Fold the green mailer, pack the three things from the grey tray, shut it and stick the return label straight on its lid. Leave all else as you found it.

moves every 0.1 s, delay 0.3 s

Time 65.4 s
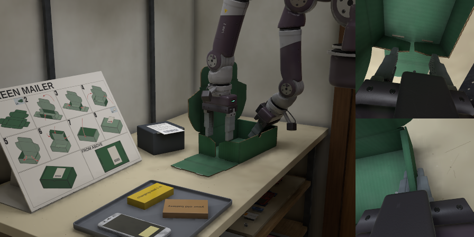C513 R563606621457582537565500576013e592489598 L529590573500600500576500435048e549470551

L478500480500472501500
L479501480499472500500
L479501480499472500500
L480501480500472500500
L481502479500472500500
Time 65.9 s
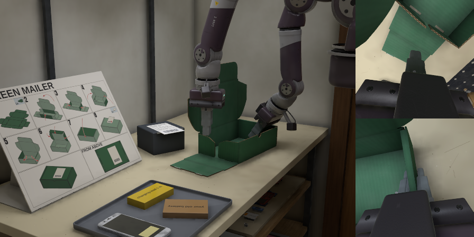C513 R563605621457582538566500576013e592489598 L518586564500600500597500474000e543467543

L482503478500472501500
L482506478499473501500
L484510480499473500500
L488517486500472500500
L492522491500473501500
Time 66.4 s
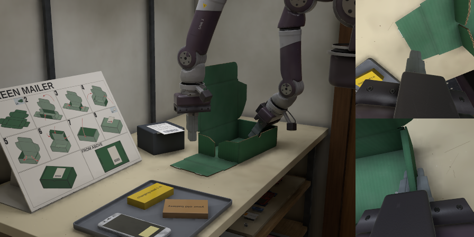C513 R563606621457582538566500576013e592489598 L506587552500600500595500531000e534470533

L497522496500476501500
L500518499500481501500
L501510500500490501500
L501504500500497500500
hold
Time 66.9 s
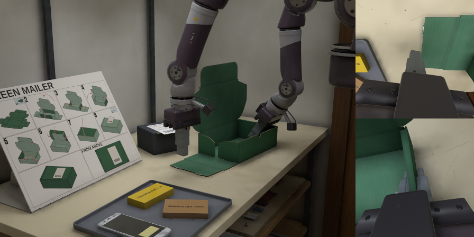C513 R563606621457582538566500575013e592489598 L501597546500600500570500571000e530479531

hold
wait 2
L502499501
L502499502
hold
hold
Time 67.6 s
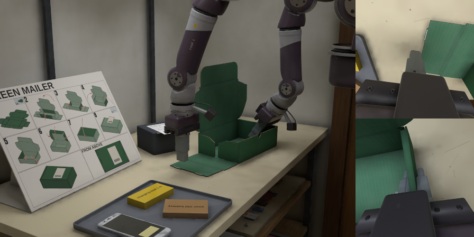C513 R563606621457582538566500575013e592489598 L501599546500600500566500575000e530480531

hold
L500507501
L500515502
L501518502
L501516501
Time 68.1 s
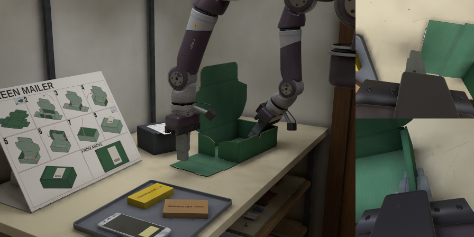C513 R563606621457582538566500575013e592489598 L501600547500600500566500575000e530481531

L501512500
L501508500500499501500
L501507500
L501506500
hold
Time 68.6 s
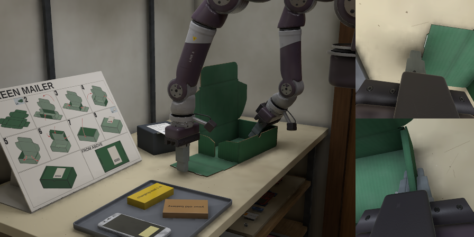C513 R563606621457582538566500575013e592489598 L501607547500600500566500575000e529488532

hold
L501501501
L502500501
L503500503
L504500504
L505500505
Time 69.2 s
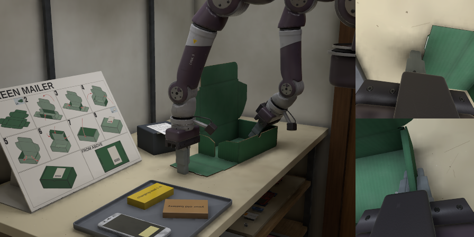C513 R563606621457582538566500575013e592489598 L501609547500600500566500575000e529490532

L505500505
L504499504501500499500
L503499503503500497500
L504498502507500494500
L504496502510500491500
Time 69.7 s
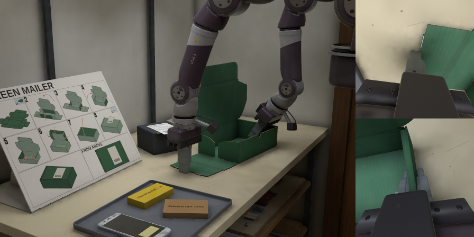C513 R563606621457582538566499575013e592489598 L502609549500600500566500575000e530489533

L505495502512500489500
L504494503514500488500
L506492505515500487500
L507491507514500488500
L510490510513500489500
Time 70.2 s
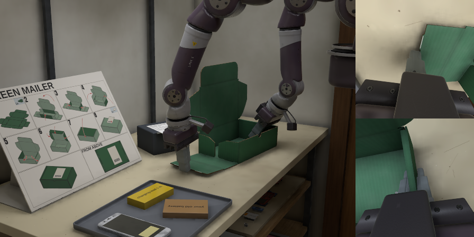C513 R563606621457582538566499575013e592489598 L503607549514598515564480574000e527490528

L513490513511500491500
L517492516509500492500
L518494518508500493500
L515491516506500495500
L512488513504500497524
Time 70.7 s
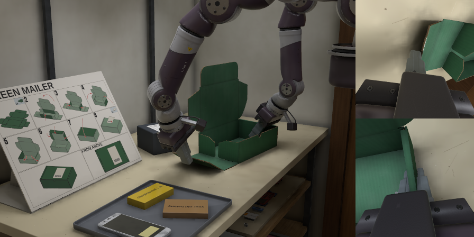C513 R563606622457582538566499575013e592489599 L506602553531588536558453566000e524493520

L511486511502500498500
L511485510502500498500
L507489507
hold
hold
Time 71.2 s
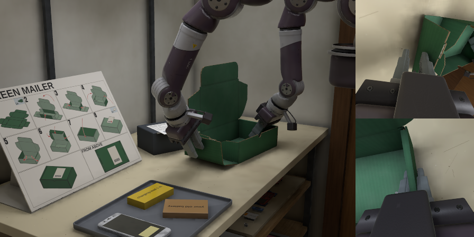C513 R563606622457582538566499575013e592489598 L512596560537583542555444562024e525491522

hold
hold
L505497506502500498504
L510496512504500496518
L512499514504500496500
L512505513502500498515
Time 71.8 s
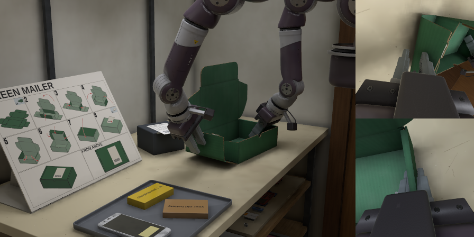C513 R563606622457582538566499575013e592489598 L513594561537582543554443562024e526488523

L512509513501500499500
L512510514500500500506
L513506514
L514501515498500502500
L516495517497500503500
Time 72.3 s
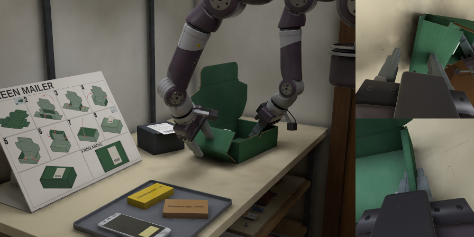C513 R563606622458582538566499575013e592489598 L519595567542578547551437559057e527491525

L517492519496500503495
L516491518493500505500
L513492515491500508496
L510495512490501509500
L508497509491501508500
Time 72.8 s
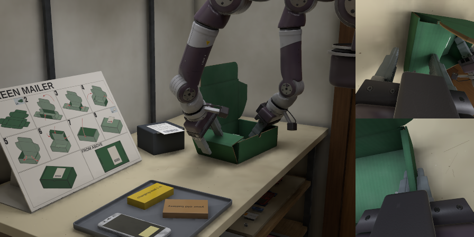C513 R563606622458582538566499575013e592489598 L526595575539581544553441561057e531488533

hold
L501499502
L500500500500500500500
hold
hold
